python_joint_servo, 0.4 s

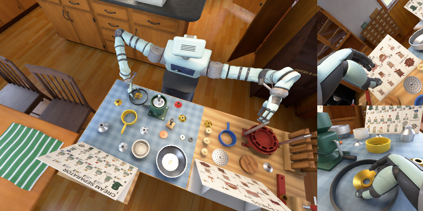R joints 119 126 -125 137 144 -10 0, 449 -269 19, 3 76 -65, 100 -4 0, 36, tips 13 6 104, 13 71 105, 5 37 59. L joints 135 113 -67 95 126 -91 40, 538 443 360, 33 -3 -94, -94 7 -34, 28, tips 13 -19 105, 20 -60 105, 6 -60 106. Torso joints 62. Base. Camera 962 53 970, -45 -13 -88, -33 94 3
right.servo_j([2.078, 2.198, -2.175, 2.395, 2.515, -0.173, -0.001])
right.gripper.move(0.036)
right.move_thumb(0.013, 0.006, 0.104)
right.move_index(0.013, 0.071, 0.105)
right.move_middle(0.005, 0.037, 0.059)
left.servo_j([2.356, 1.967, -1.162, 1.657, 2.197, -1.593, 0.697])
left.gripper.move(0.028)
left.move_thumb(0.013, -0.019, 0.105)
left.move_index(0.020, -0.060, 0.105)
left.move_middle(0.006, -0.060, 0.106)
torso.move(0.062)
base.move(0.000, 0.000, 0.000)

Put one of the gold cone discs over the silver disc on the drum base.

right.servo_j([1.937, 2.240, -1.927, 2.427, 2.479, -0.242, 0.174])
right.gripper.move(0.021)
right.move_thumb(0.013, 0.012, 0.104)
right.move_index(0.013, 0.065, 0.105)
right.move_middle(0.005, 0.037, 0.055)
